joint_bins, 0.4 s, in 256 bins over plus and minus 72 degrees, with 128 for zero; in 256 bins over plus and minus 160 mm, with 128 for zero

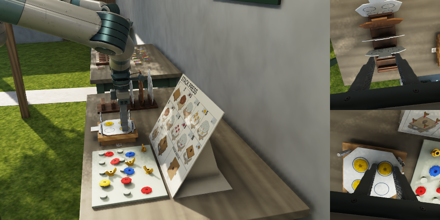R joints 73 7 -114 88 72 -64 87, 520 35 59, 0 0 -100, 2 -100 0, 43. L joints 66 66 -80 113 73 -80 47, 540 397 227, 9 0 -100, 0 -100 0, 52. Torso joints 917. Base. Camera 451 -1146 596, 19 91 -37, 98 -21 -2

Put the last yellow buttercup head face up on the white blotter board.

129 128 128 129 128 127 128 79 128 128 128 128 128 128 128 104 128 128 128 128
